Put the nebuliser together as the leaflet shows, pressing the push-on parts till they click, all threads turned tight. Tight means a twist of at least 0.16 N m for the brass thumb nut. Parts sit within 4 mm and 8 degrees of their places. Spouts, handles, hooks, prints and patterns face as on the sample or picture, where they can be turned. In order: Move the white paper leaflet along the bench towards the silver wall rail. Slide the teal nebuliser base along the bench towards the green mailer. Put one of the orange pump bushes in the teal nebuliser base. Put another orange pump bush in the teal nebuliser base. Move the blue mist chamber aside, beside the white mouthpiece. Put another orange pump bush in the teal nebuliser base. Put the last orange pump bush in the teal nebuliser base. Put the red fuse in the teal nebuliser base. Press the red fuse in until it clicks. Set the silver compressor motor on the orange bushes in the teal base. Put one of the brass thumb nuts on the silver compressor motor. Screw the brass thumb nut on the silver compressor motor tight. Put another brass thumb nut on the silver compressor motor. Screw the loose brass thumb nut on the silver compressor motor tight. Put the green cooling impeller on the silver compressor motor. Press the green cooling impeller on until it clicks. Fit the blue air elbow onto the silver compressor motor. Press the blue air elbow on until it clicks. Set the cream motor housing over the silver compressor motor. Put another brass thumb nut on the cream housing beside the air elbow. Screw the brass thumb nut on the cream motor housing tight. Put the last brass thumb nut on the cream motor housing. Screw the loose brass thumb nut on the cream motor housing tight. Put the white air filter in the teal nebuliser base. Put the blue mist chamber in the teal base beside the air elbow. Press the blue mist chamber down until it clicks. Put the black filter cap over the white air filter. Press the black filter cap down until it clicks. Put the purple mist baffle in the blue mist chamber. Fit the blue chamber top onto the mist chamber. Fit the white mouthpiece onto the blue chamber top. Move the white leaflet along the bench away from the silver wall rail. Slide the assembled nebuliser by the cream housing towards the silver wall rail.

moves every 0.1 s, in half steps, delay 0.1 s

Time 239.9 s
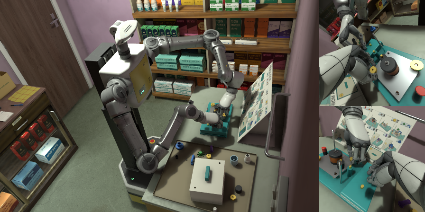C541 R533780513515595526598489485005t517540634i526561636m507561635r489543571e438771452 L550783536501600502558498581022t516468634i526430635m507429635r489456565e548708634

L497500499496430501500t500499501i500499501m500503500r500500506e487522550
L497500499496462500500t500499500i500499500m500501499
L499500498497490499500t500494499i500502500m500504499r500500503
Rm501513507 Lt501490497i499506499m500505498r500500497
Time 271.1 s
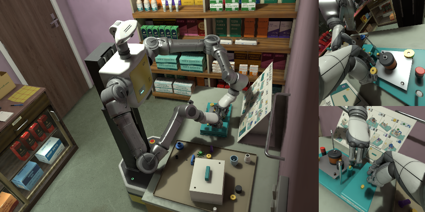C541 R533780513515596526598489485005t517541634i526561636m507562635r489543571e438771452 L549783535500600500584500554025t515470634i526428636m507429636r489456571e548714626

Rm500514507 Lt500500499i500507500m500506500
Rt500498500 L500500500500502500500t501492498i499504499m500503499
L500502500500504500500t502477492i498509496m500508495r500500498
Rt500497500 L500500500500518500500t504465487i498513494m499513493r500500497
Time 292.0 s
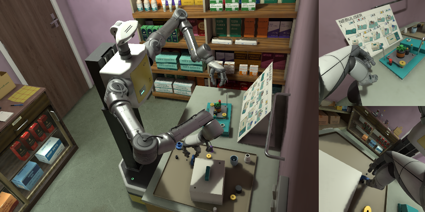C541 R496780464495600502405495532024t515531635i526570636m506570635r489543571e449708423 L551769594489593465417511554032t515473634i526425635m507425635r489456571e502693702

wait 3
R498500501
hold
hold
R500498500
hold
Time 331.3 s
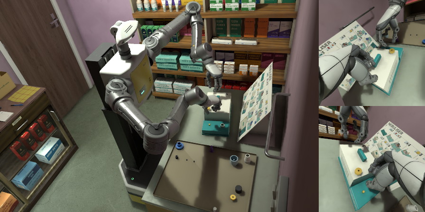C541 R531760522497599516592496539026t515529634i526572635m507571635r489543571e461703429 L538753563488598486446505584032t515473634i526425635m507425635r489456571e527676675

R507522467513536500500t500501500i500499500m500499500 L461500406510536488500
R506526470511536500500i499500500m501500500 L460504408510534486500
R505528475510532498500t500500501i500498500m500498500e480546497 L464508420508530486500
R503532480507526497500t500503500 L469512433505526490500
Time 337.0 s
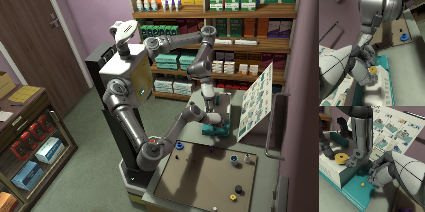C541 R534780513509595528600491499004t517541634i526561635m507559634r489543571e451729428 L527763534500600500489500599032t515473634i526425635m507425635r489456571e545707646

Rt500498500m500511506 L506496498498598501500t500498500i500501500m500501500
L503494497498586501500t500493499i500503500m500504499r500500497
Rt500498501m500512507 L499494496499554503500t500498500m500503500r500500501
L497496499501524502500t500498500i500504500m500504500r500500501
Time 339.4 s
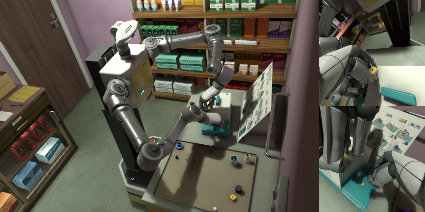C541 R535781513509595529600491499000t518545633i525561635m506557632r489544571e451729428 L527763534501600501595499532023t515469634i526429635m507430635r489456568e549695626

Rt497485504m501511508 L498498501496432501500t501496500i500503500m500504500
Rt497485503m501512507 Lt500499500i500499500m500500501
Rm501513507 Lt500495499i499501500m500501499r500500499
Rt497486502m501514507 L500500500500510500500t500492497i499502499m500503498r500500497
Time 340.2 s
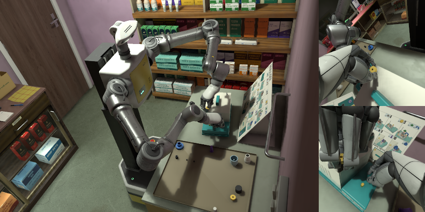C541 R534780513509596528600491498004t517539634i525561635m506558634r489544572e451728428 L528764534501600500575500566018t516465633i525430635m507431635r489456569e549694631

Rm502517507 L497498497500620500500t500493498i500504499r500500497e502518384
Rm502518507 L497500499502618499500t500491497m500504498r500499497
Rm502519508 L497500499504618499500t501488497i499504500r500499497e491502390
Rm501519508 L497500499504612499500t500491498i499503500m500503499r500500498
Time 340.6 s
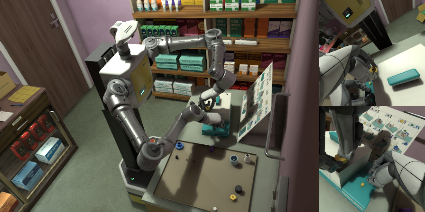C541 R534780513509596528600491498004t517539634i525561635m507558634r489544572e451729428 L528763534500600498599500489018t516466634i526431634m507432635r489456565e549698610

Rt498488503m501520508 L498498501502572499500t500497499i500501500m500501500r500501501
Rm501521508 Lt500501500i500499499m500499500r500501502
L499500503
Rm501521508 Lt500501500i500498500m500498500
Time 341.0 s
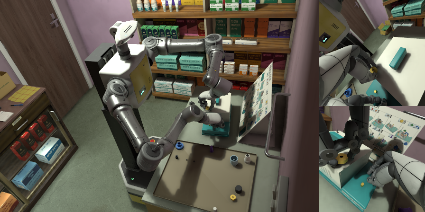C541 R534780513509595528600491498005t517540635i525561635m507559634r489544572e451728428 L527763534499600499574500433019t516467634i526431635m507432635r489456564e547699598

Rt498488502 Li500498500
Rm501521508 Lm500498500
Rm501522508 Li501500500
Li500501500
Li500502500
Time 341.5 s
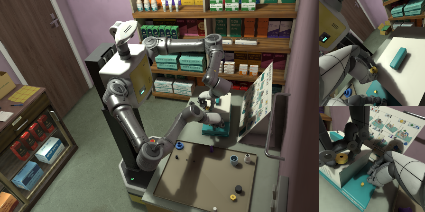C541 R534780513509595528600491498005t517540635i525561635m507560635r489544572e451728428 L527763534500600500575500433023t515469634i526430634m507429634r489456565e547699598

Rm501523508 L501502504
hold
Rm501524508
Lt500499499
hold
Rt498489502m502524508 L501500502500474500500
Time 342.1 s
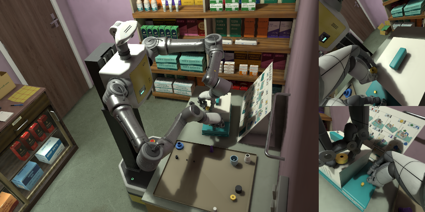C541 R534780513509595528600491498005t517539635i525561635m507560635r489544572e451728428 L527763534500600500575500433022t515469634i526431634m507429634r489456565e547699598

L501500504500430500500e510494550
Rm502524508 L504498505500396500500
Rm501524508 L504498505500382500500
Rm501525508 L504498505501380502500t500498500e506490607
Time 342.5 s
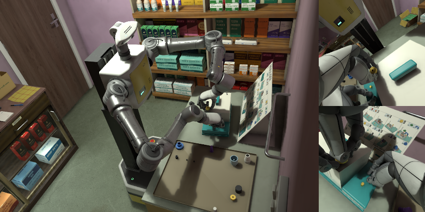C541 R534780513509595528600491498006t517539635i525561635m507561635r489544572e451729428 L527764534501600500598499478023t515469633i526431634m507429634r489456565e549698606

L501498504499380503500
Rt498490502 L501498502498380501500t500502501i500499501m500499501r500500502
Rt498491501 L503500501498382501500e488462599
L501498502496406501500t500499501i500497501m500502501r500500506
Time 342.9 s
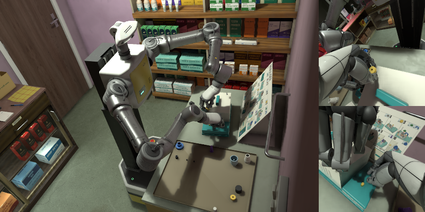C541 R534780513509595528600491498007t517539635i525561635m507562635r489544572e451729428 L527764535501600502582498558023t515469634i526430635m507428635r489456566e549695628

L498498501496450501500t500499500i500499500m500501500
Lt500494498i499503499m500503498r500500503
Rt499494502 L502500499498500501500t501490497i499506499m500505498r500499497
Rm501523508 L504500500498524501500t501489497i499506499m500506498r500500497
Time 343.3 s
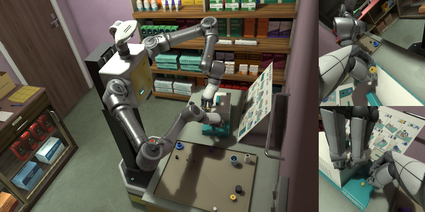C541 R534780513509595528600491498009t516537635i525561635m507562635r489544572e450728428 L527764535500600501559500581020t516466633i525430635m507429635r489456570e547689637

Rt499495502 L503500501499566498500t500495499i500503500m500504499r500500497
Rt499495501m501522507e497516503 L502500499500602500500t500496499i500504499m500505498r500500497e513534420
Rt499496501m502521507 L499500498501618502500t500495499i499505499m500506498
L499498498501620502500t500493498r500499497e507526386
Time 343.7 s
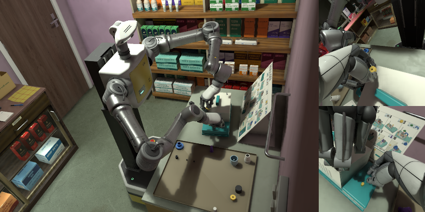C541 R534780513509596528600491498009t516538635i525561635m507563636r489544572e451728428 L528764535501600500586499552018t516464633i526431635m507429635r489456567e549694629

Rt499497500 L497498499500620500500t500492498i499504499r500499497
Rm501520507 L498500501500620500500t500490497i500504499m500506498r500499497e493506389
Rt500498500 L498500501502620499500t500489497r500499497
Rm501519507 L498500501502598499500t500494498i500502499m500503499r500500499
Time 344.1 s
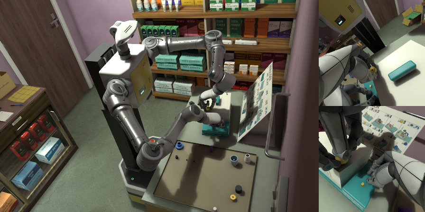C541 R534780513509596528600491498009t516537635i525561635m507563636r489544572e451728428 L528764534500600498592500461017t516465634i525433635m507431635r489455562e549698608

Rt500499500 L498498501502552499500t500499500i500499500m500499500r500500502
Rt500500501 L499500503502494499500t500500499r500501502
Rt500501500m501518507 L499500503502436499500t500500499i499498500m500498500e508494540
L501500504502398499500t500500499i499498500m500498500
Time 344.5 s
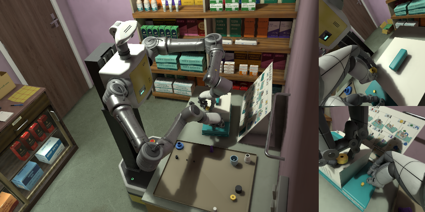C541 R534780513509595528600491498009t516537635i525561635m507563636r489544572e451728428 L527763534500600500581500441020t516468634i525433635m507430635r489455563e548699599

Rt500501500m500517507 L501498504502384499500i500498500m500498500e510494595
Rt500502500 L502500506500380500500i500498500e507490606
Rm500516507 L501500504498380501500t500499500
Rt500502499 L501500504498382501500t500500501r500500501e492472612
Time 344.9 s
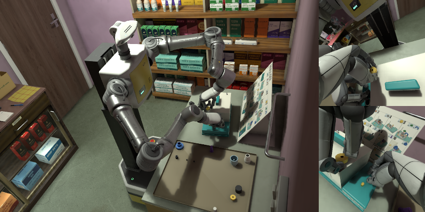C541 R534780513509595528600491498008t516538635i525561635m507563636r489544572e450729428 L527763534501600501600499508023t516468633i525430635m507428635r489455563e550697616

Rt500502499 L503500503498382501500t500502501i500499500r500501504
Rm501516507 L501498502496402501500t500501501i501501501m500502501r500501508
L498498501496446501500t501497500i501498500m500499500
Li501500500m500501500
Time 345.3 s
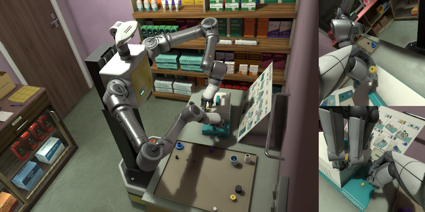C541 R534780513510595528600491498005t517540634i525561635m507562635r489544572e451729428 L528764535501600501565499576025t515469634i525429635m507427635r489456567e548690635

Rt500499500m500516507 L502500499498500501500t500493498i499502499m500503498r500500499
Rm500516507 L502500499498520501500t501489497i499506499m500507498r500500497e503502486
Rm500515507 L500500500500560500500t501490497i499506499
L499500498500598500500t500492498r500500497
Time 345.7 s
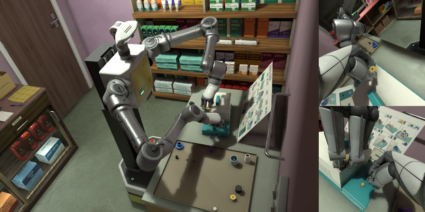C541 R534780513510596528600491498006t517540634i525561635m507562635r489544572e451729428 L528763535500600500567500574018t516463633i525430635m507428635r489456569e547689636

L499500498501616502500t500493498m500507498r500500497
L497500499501620502500t500491498r500500497e506532389
L497500499502620499500t500491497i500505499r500499497
L496500500501622497500t500490497i500504499r500499497e495506384
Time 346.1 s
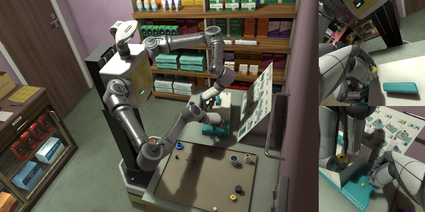C541 R534780513510595528600490499006t517540634i525561635m507561635r489544572e451729428 L528764534500600499599500515017t516464633i525431635m507430635r489456566e550697619

Rm501515508 L496500501502620499500t500489496r500499497
L496500501502602499500t500493498i500501499m500502499r500500499e488500417
L498500501502556499500t500498500i500499500m500499500r500501501
Lt500499500r500501502
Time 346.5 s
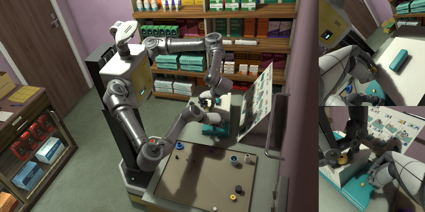C541 R534780513510595528600490499006t517540634i525561635m507561635r489544572e451729428 L528763534499600499576500435018t516466634i526433634m507431635r489455563e548698600

Rm500515507 Lt500499500i500498501m500498500
Lt500499499
Lt500500499i500498500m500498500
hold
L501500502502482499500
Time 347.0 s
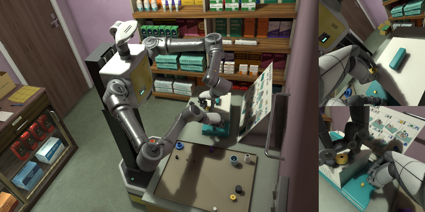C541 R534780513510595528600490498006t517540634i525561635m507561635r489544572e450729428 L527763534500600500574500433023t515468634i526431635m507428635r489456564e547698598

L501500502502440499500
L501500502500402500500t500498500e513498574
L501500504500384500500
L502498506500380500500e506490609
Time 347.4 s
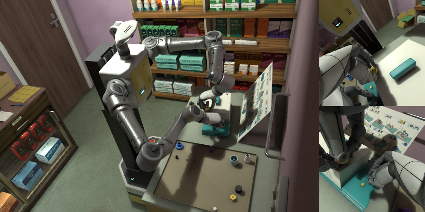C541 R534780513510595528600490499006t517540634i525561635m507562635r489544572e450729428 L527764534501600500593500464023t515469633i526430635m507428635r489456564e549698605

L501500504498380501500
L501500504498380501500e493472614
L501500504498382501500
L501498502498400501500t500500501i500500501m500501501r500500507
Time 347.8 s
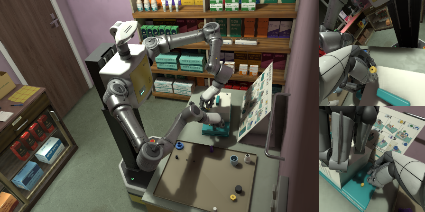C541 R534780513510595528600490498006t517540634i525561635m507561635r489544572e450729428 L528764535501600501584498555022t516467634i526430635m507428635r489456564e549694626

L498498501496442501500t500502500i500498500m500499500
Lt500497499i500501500m500502499r500500505e496488518
L500500500498498501500t501490498i499505499m499506498r500499498
L502500499500516500500t501487497i499507499m499507498r500500497
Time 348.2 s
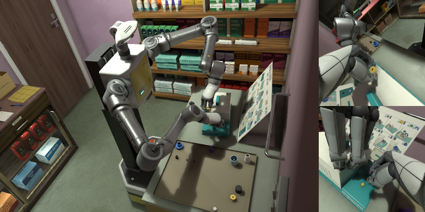C541 R534780513510595528600490498006t517540634i525561635m507561635r489544572e451729428 L527763535500600500559500580022t516466633i526429635m507428635r489456571e547688636

L502502499500556500500t500490498i499505499r500500497
L500500500500596500500t500491497i499505498m500506498r500500497
L499500498498618501500t500492497m500507498r500500497e512538401
L499500496501622502500t500491497r500499497
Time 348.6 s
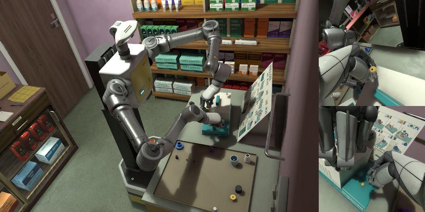C541 R534780513510595528600490498006t517540634i525561635m507561635r489544572e450729428 L528763535501600500589499546017t516463633i525432635m506429635r489456566e549693630

L497500497500620500500t500491497i500504499r500499497
L497500499502620499500t500490497r500499497e495512384
L496500500502620499500t500490498i500503500m500504499r500499497
L496500500502606499500t500493498i500501500m500503499r500500499
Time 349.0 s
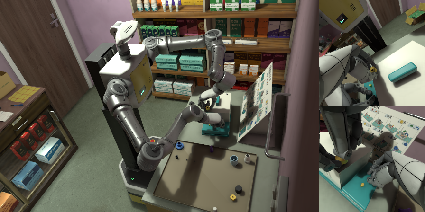C541 R534780513510595528600490498006t517540634i525561635m507561635r489544572e451729428 L528763534500600499594500465017t516465633i525433634m506431635r489455563e549697609

L496500501502562499500t500498500i499500500m500501500r500500501
L496500501502506499500t500499500i500499500m500499500e500494487
L499500503502446499500t500499500i500498500m500498500e507490530
L501500502502404499500t500499499i500498500r500500501
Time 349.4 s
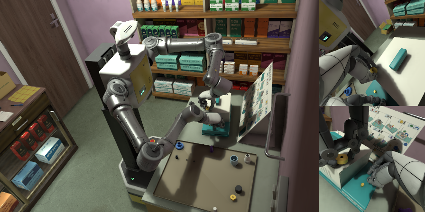C541 R534780513510595528600490499006t517540634i525561635m507561635r489544572e451729428 L527763534500600499579500439020t516468634i525433635m506431635r489455563e548698599

L501500504502384499500t500499499
L502500506500380500500i500499500e509496605
L502500506500380500500
L501500504498380501500t500498499i500501500e494472611
